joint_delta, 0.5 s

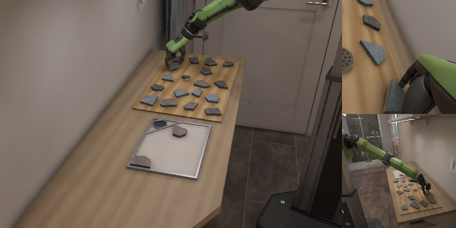R joints -44 59 20 37 76, -2 -776 37, -11 -17 -98, 84 -54 0, 30, tips 15 15 124, 15 77 125, 6 43 66, -10 41 58. Torso joints 827. Base. Camera 1327 33 732, -72 -45 -53, -53 85 1

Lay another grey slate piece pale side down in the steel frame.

R501499502497498485t501518497i501482496m500501497r500501499 T535
